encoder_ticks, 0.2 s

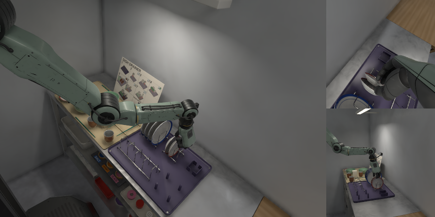R joints 26 36 57 2 -85 62, 684 -234 966, 10 58 -81, 11 -81 -57, 15, tips 19 39 149, 30 73 150, 9 73 149, -13 50 75. Torso joints 832. Base. Camera 60 -622 1729, 59 51 -63, 74 -65 16
2344,2458,2693,2075,1083,2756,15,19,39,149,30,73,150,9,73,149,-13,50,75,832,0,0,2048

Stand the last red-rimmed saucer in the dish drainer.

2345,2460,2708,2076,1064,2755,14,19,39,148,30,73,150,9,72,149,-13,49,79,832,0,0,2048
